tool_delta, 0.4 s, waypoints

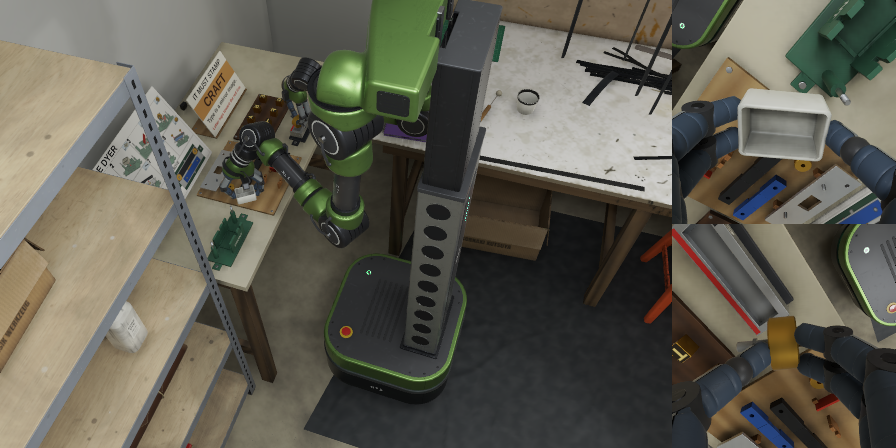R -184 1467 1492, 0 100 0, 66 1 -75, 15, tips 0 -16 145, 12 16 146, -12 16 146. L -331 1463 1179, 0 100 3, -96 1 -28, 52, tips 0 34 145, 12 -35 147, -12 -35 146. Base. Camera 2369, -3 81 58, 100 4 0

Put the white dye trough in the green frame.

R500500499500500500485t500514495i500488495m500488495 L562566505497500409485t500480494i500519496m500519496 B500500500
